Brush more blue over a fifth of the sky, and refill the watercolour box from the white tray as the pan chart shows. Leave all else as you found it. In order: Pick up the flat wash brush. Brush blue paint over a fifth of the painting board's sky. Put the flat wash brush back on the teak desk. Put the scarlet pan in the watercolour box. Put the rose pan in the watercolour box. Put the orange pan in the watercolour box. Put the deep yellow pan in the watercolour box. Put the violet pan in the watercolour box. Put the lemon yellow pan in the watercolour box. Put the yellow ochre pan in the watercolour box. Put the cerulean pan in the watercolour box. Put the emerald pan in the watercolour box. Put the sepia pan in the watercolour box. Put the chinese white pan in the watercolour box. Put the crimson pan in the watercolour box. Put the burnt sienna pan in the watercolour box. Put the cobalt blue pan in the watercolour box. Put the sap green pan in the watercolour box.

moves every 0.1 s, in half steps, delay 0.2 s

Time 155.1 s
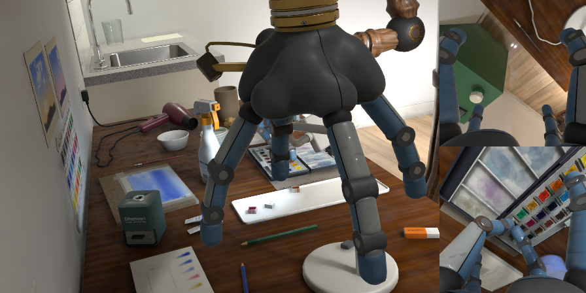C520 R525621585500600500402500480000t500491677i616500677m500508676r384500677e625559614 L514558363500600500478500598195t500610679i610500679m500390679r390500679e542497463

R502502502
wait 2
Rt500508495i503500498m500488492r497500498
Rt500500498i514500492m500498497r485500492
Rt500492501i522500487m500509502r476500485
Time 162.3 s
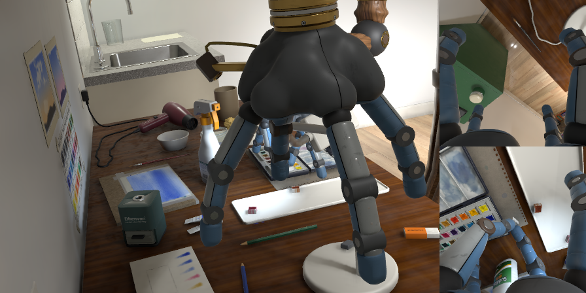C520 R524615536500600499415499447000t500492678i617500676m500508678r375500673e600559609 L514558363500600500478500597195t500610679i610500679m500390679r390500679e542497463

R500496609504522499500r505500502
R502496609502520500500
R502498609502520500500r505500502
R502500609502520502500
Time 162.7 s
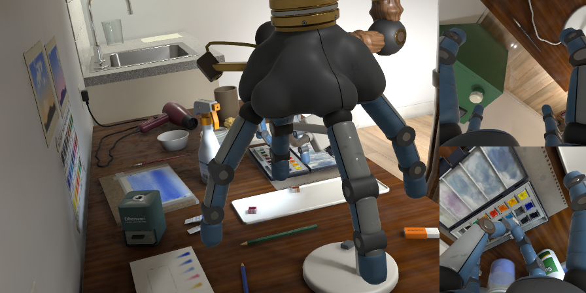C520 R523613560500600499407500462000t500492678i616500677m500508678r379500675e613560612 L514558363500600500478500598195t500610679i610500679m500390679r390500679e542497463

R502506599502516502500
R504516585502514500500
R504524560502510500500
R501530530
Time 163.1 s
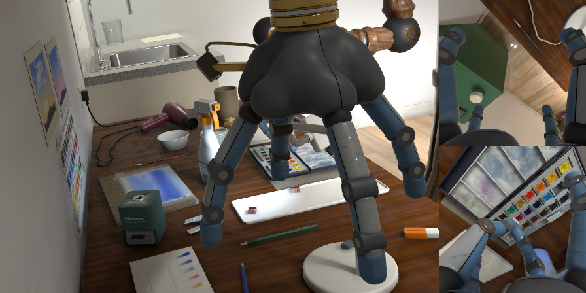C520 R523613583499600499403499475000t500492678i616500677m500508678r384500677e622559614 L514558363500600500478500598195t500610679i610500679m500390679r390500679e542497463

R502526512502502500500
hold
hold
hold
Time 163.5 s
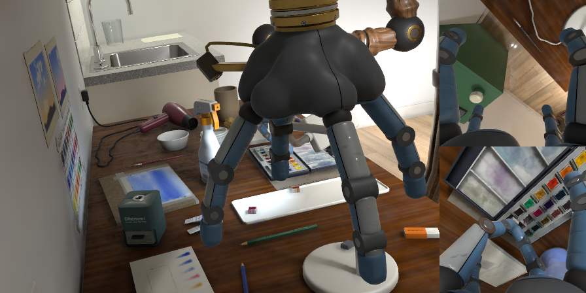C520 R523619591500600499402500480000t500492678i616500677m500508678r384500677e625559614 L514558363500600500478500598195t500610679i610500679m500390679r390500679e542497463

R505498503
R507498505500502500500
R505500505
R502502502
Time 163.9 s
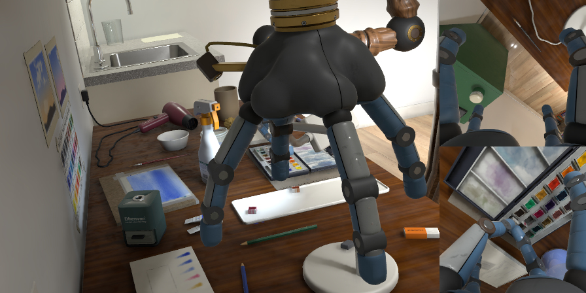C520 R524619591500600500402500480000t500492678i616500677m500508678r384500677e625559614 L514558363500600500478500598195t500610679i610500679m500390679r390500679e542497463

R500504502
R500504502
hold
hold
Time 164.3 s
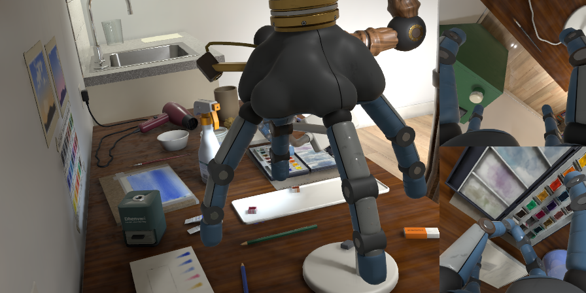C520 R524620591500600500402500481000t500492678i616500677m500508678r384500677e626559614 L514558363500600500478500598195t500610679i610500679m500390679r390500679e542497463

hold
R502500502
R500502502
R500504502
R500504502
hold
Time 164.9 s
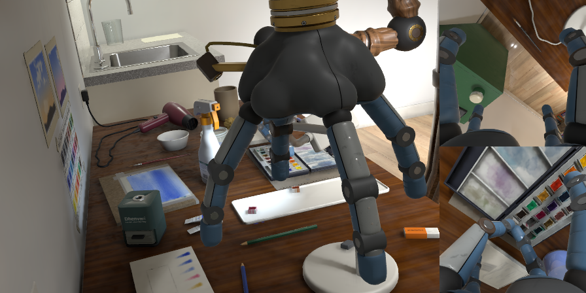C520 R524621591500600500402500481000t500492678i616500677m500508678r384500677e626559614 L514558363500600500478500598195t500610679i610500679m500390679r390500679e542497463

hold
R503500504
R503498504
hold
R500500502
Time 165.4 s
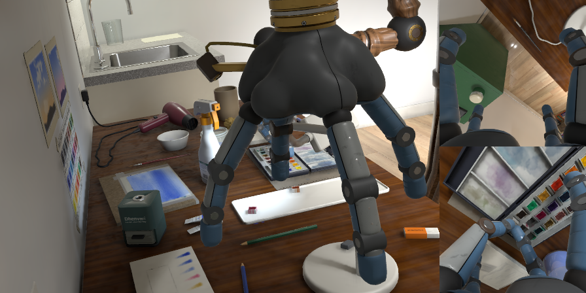C520 R524621591500600500402500481000t500492678i616500677m500508678r384500677e626559614 L514558363500600500478500598195t500610679i610500679m500390679r390500679e542497463

R500502502
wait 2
Rt500511493
Rt500506495i508500496m500490493r493500497
Rt500495499i517500491m500503498r483500491
Rt500488501i523500487m500511501r477500487
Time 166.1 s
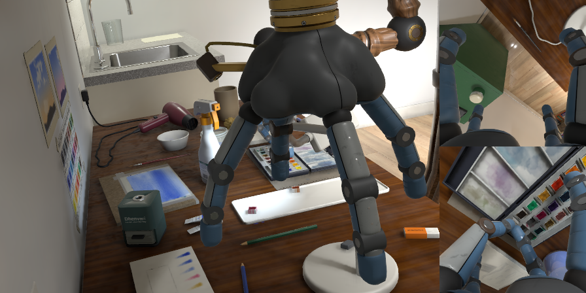C520 R524621591500600500402500481000t500492678i616500677m500508678r384500677e626559614 L514558363500600500478500598195t500610679i610500679m500390679r390500679e542497463

Rt500488501i520500487m500513502r484500489
Ri514500489r485500489
Ri508500493
Ri504500496
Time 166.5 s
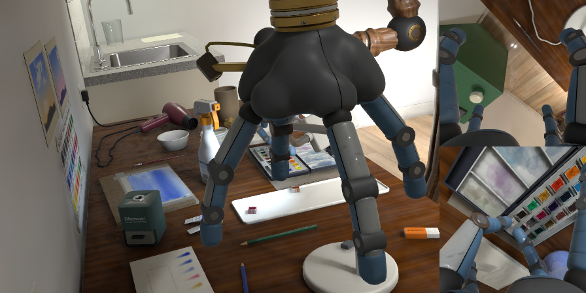C520 R524621591500600500402500481014t500482678i638500665m500516678r363500665e626559614 L514558363500600500478500598195t500610679i610500679m500390679r390500679e542497463

R502496502i505500496
R501482496r499500499
R502466486500496500500
R499466460500486500500
